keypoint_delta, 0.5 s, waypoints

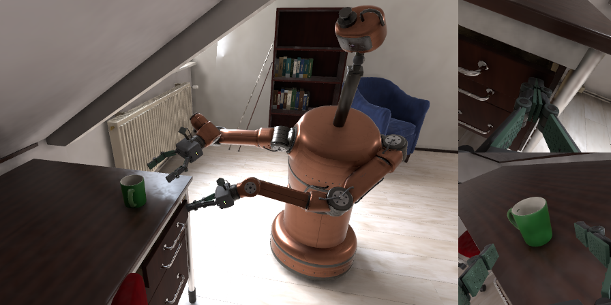R -260 498 903, -69 34 -64, -68 0 73, 125. L -154 682 942, -93 37 0, 0 0 100, 0. Camera 742, 0 42 91, 100 -1 0

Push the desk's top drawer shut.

R500500500500500500500500500 L486499503499500500499500500
